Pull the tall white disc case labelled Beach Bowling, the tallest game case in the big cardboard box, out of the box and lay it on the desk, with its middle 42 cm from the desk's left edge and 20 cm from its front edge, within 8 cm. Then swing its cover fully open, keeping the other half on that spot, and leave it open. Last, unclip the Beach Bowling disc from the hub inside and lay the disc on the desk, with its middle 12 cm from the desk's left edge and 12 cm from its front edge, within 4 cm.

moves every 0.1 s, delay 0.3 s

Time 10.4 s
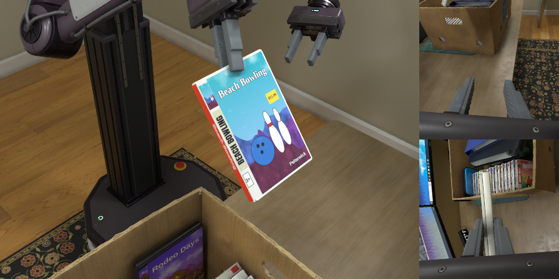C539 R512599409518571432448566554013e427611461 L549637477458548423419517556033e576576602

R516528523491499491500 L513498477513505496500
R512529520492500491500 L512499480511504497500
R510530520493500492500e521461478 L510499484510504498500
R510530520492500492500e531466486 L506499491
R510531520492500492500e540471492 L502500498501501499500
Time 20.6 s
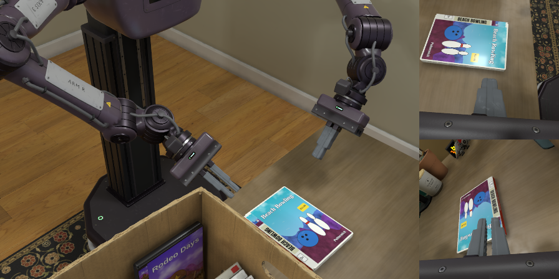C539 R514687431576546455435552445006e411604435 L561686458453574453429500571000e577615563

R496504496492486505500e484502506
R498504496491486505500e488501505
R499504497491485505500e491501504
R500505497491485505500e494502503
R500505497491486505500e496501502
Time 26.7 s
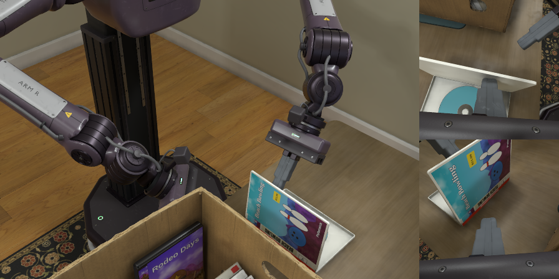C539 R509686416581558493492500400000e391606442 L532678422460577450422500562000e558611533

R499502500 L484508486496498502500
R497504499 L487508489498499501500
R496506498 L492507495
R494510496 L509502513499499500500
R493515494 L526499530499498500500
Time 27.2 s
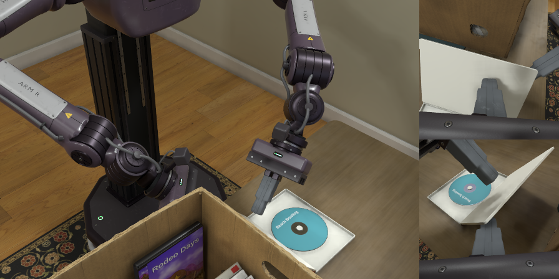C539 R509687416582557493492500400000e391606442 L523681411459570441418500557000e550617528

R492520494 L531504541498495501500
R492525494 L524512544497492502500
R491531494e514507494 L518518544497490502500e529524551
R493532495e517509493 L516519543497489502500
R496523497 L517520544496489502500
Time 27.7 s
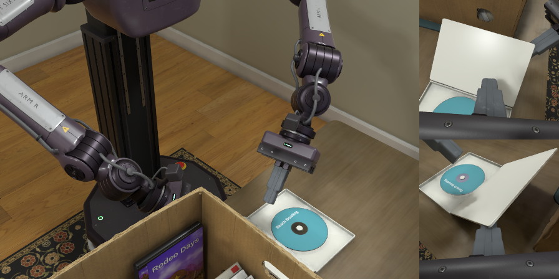C539 R505695412581558493492500400000e392608442 L532683423462568438415500552000e561620538

R499512501 L518520544496489502500
R501504503 L518520545496489502500
L516519542496490502500
R494502504 L509513526498494501500
R485500504 L503505508
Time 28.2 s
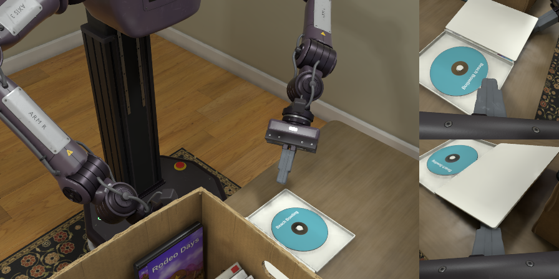C539 R502706410582557493491499400000e398612439 L542694449476562425405500531000e574633573

R477492503
R476484502 L499500500500500500500
R486487502
R496495502
hold
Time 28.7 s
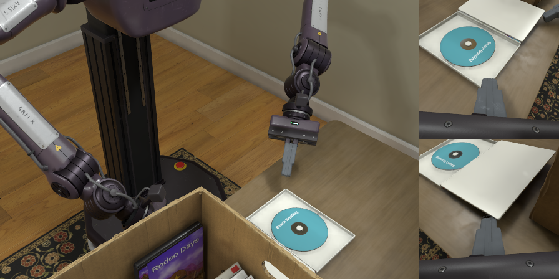C539 R496704411582557493491500400000e393610441 L545698455479560423403500526000e574635581

hold
L500501501
hold
R499500501
R499500501
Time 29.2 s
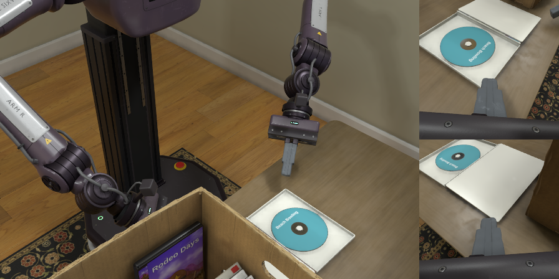C539 R493701411581558493492500400000e389609444 L545697456479560423403500526000e574635581

hold
hold
R504495505506505500500
R508491509512510501500
R510490511514511502500
R510489511514511502500
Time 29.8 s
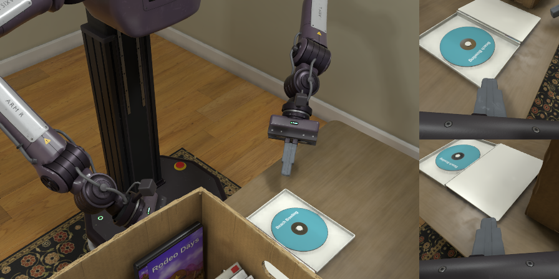C539 R493701411582557493492500400000e389609444 L545697456479560423403500526000e574635581

R510490510514511502500
R510490510514511502500
R510490511513512502500
R509491510513512503500
R509492510513511503500
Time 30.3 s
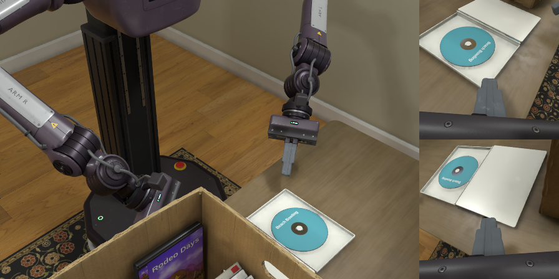C539 R498695417578562492469526409000e387607444 L545697456479560423403500526000e574635581

R510492509513512503510
R510493508513512503507
R510493508512512504510
R509494507512512505500
R509494507512512505515e513494492
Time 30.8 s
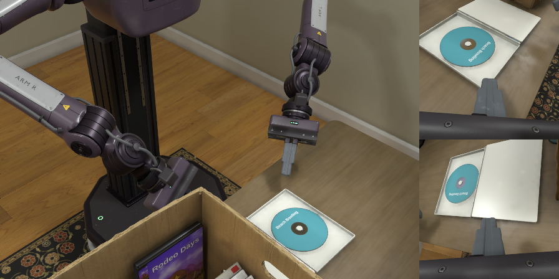C539 R504690421572568491448545427000e389606443 L545697456479560423403500526000e574635581

R509495507511513505500
R509495506511513505505
R509496506511513506500
R509496506511513506505
R510496506512512506500
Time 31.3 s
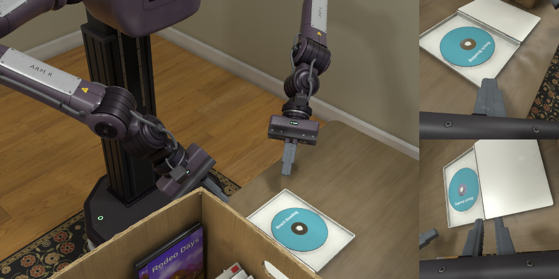C539 R509687425564576491430554453020e396604439 L545697456479560423403500526000e574635581

R509496506512512506506
R509496506511513506500
R509497505511513507505
R511497505511513507500
R512498504510513506505
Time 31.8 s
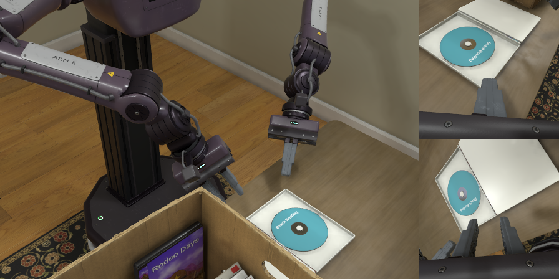C539 R513685427554584495417553481031e404603436 L545697456479560423403500526000e574635581

R512500503510513506500
R512502503509514507503e530494497
R513502502509514507500
R514503501509514507503
R515505500509514507500
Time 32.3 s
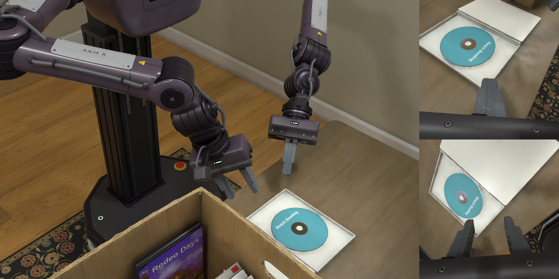C539 R519683429543590500411543513041e417602433 L545697456479560423403500526000e574635581

R516506499508513507504
R517506499508513507500
R517507498508514507503
R517507498507515507500
R517508498507515508503
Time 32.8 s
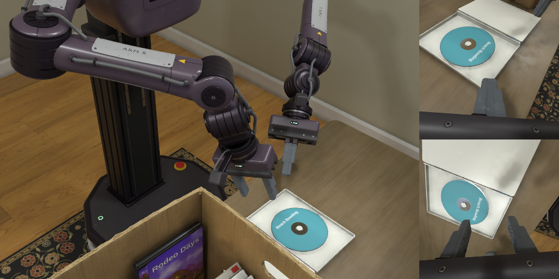C539 R529686429530595507414524545051e438602434 L545697456479560423403500526000e574635581

R518508498508514508500
R517507498507513507500
R510504500504508504500
R502501501
hold
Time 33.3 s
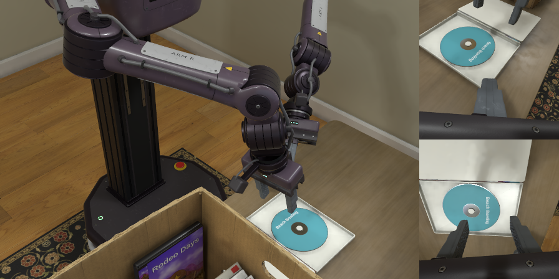C539 R538689427520597514427505568057e454604438 L545697456479560423403500526000e574635581

hold
R502514505494500503500 L498510483
R505528510488501507500 L498520467
R506533513486501509500 L497521473
R506530511487500509500 L498517487
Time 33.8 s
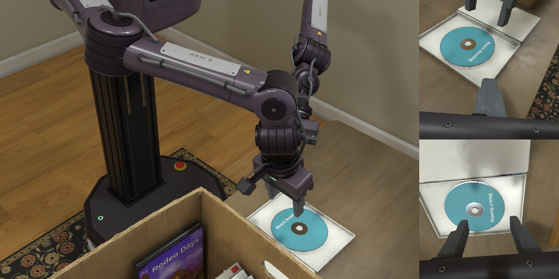C539 R540690427518597517432500573057e460605440 L545697456479560423403500526000e574635581

R503524508492500505500 L498513497
R501516503496500502500 L499511501
R500509498 L499510502
R502504498
R501505498501500500500
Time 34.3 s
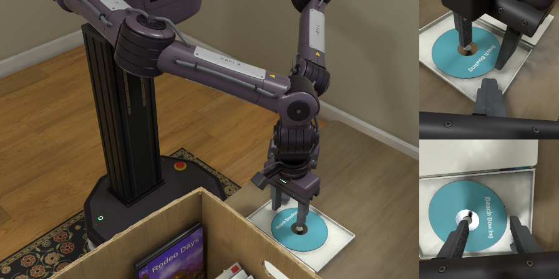C539 R544706432504600496432506573057e473612449 L544706445479559422403500526000e569640569

R501507499502500501500
R500510499
R500512499 L500510502
R500513499
R500513499502500501500
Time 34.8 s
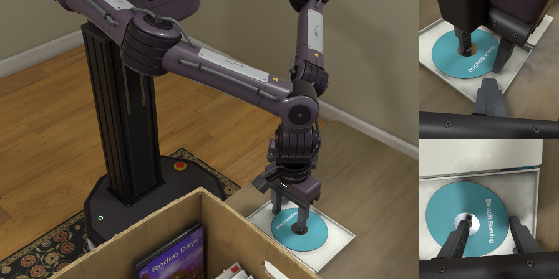C539 R544707431503600496432505573056e475613451 L544706445479559422403500526000e569640569

hold
hold
R499513500501500501488
hold
hold
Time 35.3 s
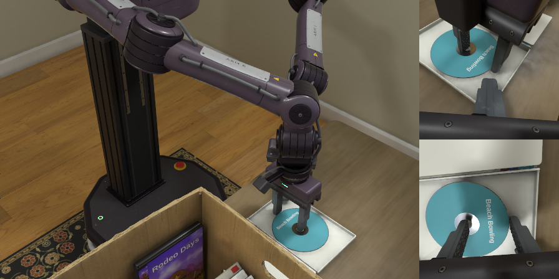C539 R544707431504600496432506573056e476613452 L544706445479558422403500526000e569640569

hold
hold
hold
hold
R497512501503500502500
R497512500503500502506
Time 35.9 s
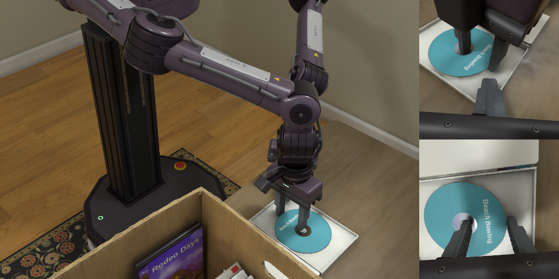C539 R545707431504600495432506573049e476613452 L544706445479558422403500526000e569640569

R497512500503500503500
R497512500504500504500
R497512500504500504500
R497512500504500504500
R497511500504500503500
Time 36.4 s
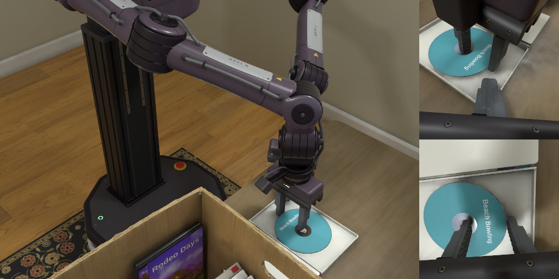C539 R545707431503600497432504573049e478613453 L544706445480559422403500526000e569640569

hold
hold
R496508501501500501510
R497504501498500499508
R497501501495500496500
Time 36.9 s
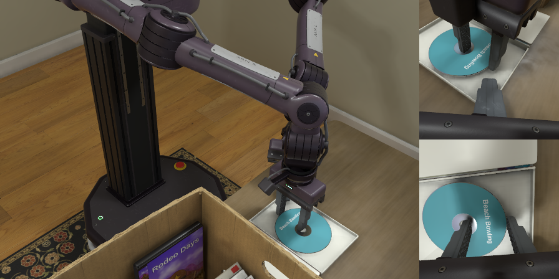C539 R545707431500600500432500573049e482614458 L544706445480559422403500525000e569640569

R497500500494500494500
R498500501497500496500
R499503500499500498500
R501504499
R503504497 L499510504
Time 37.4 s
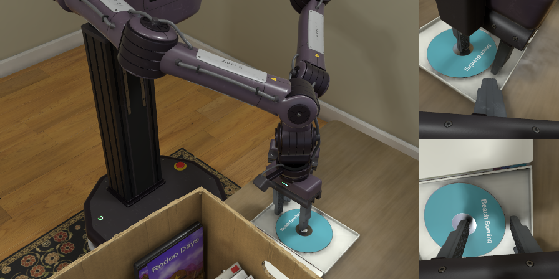C539 R545707431507599492432510573057e473612449 L544706444479558422403500526000e569640569

R504503496
R504503495
hold
hold
hold
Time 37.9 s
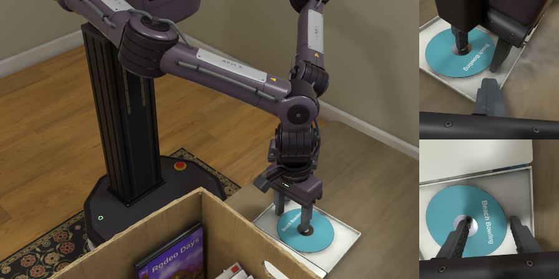C539 R546707430507600493432510573058e474613450 L544706444480559422403500526000e569640569

hold
R501500497493500494500
R501497497488500489500
R501496497486500486500
R500496497486500486500
R500496499486500487500e478496488
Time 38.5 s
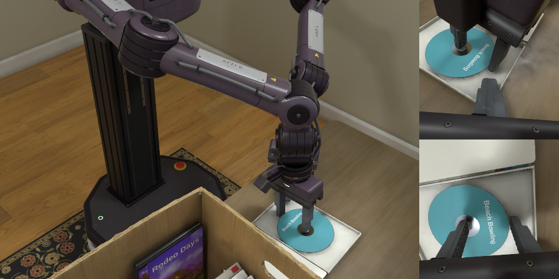C539 R546706429511598487433517572058e468612446 L544706444479558421403500525000e569640569

R501496499486500487500e481495490
R501496499487500487500e484499493
R500496500488500488500e487500495
R500497500489500490500
R500496499491500491500
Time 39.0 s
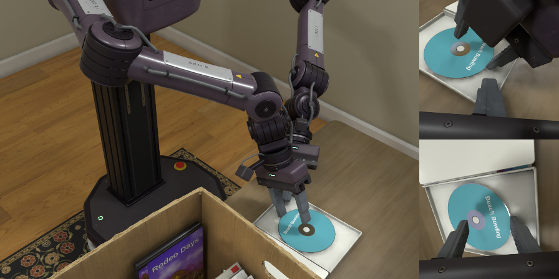C539 R547703429534587463441550563057e456611439 L544706444480558421403500525000e569640569

R501497498494500494500
R502498497497500497500
hold
R502499498499500499500
R501500498
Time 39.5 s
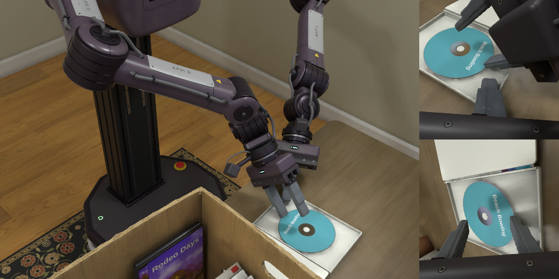C539 R547701429546574451449567554057e453611438 L544706444480558422403500525000e569640569

hold
R501500499500500500500
R500501500503497503500
R498503502506493506500
R497504503508491509500
R497504503509492510500
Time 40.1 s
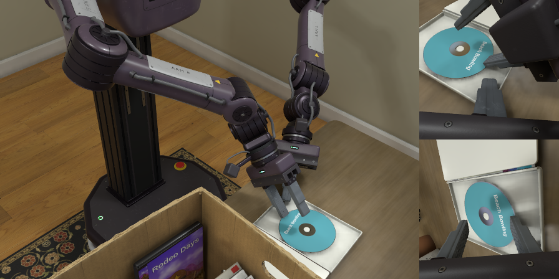C539 R547700429546574451449567554057e452611438 L544706444480558421403500525000e569640569

R498505502509495510500
R500506502509497511500
R501506502509499511500e522497509
R501506501510500512500e524496511
R501505501510500512500
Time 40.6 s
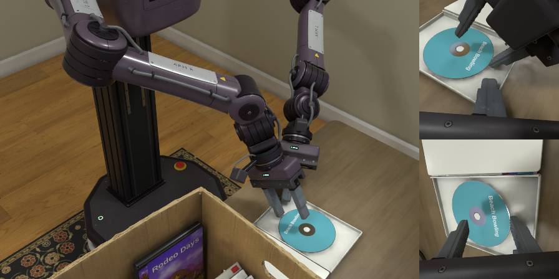C539 R546702430538587468433550555057e453609438 L544706444480558422403500526000e569640569

R501506501509500512500
R501507500509500512500
R501507500509500511500
R502505499505500506500
R503503498502500502500
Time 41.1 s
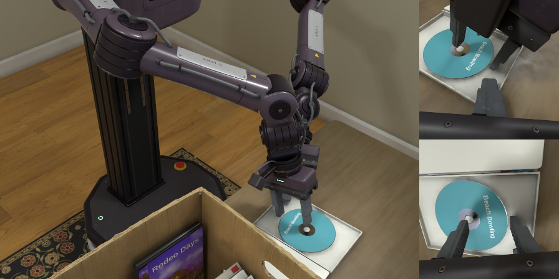C539 R547705430518597485424523561057e466609444 L544706444479558421403500526000e569640569

R504502497
R505502496
R504501496
hold
hold
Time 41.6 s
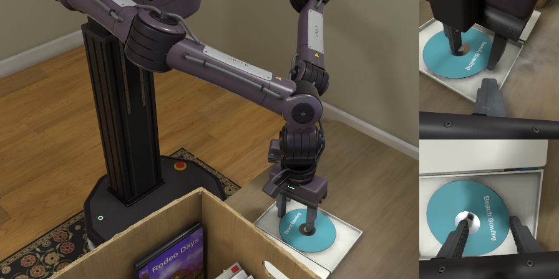C539 R548707429507600495422508562058e478611453 L544706444480558421403500525000e569640569

hold
R502499498494500493500
R503497498489500488500
R503495498488500485500
R504495498488500484500
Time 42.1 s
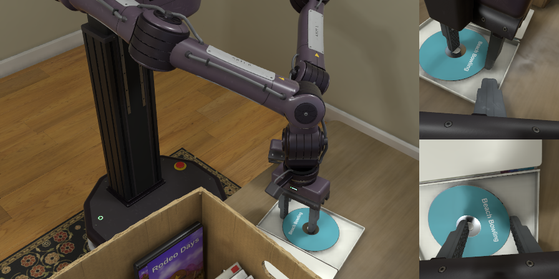C539 R549707429507600494422510562058e478611454 L545706444480558421403500525000e569640569

R504495498488501484500
R503495499488501484500
R503495499488500484500e479497490
R502495499489500485500
R501496500491501488500
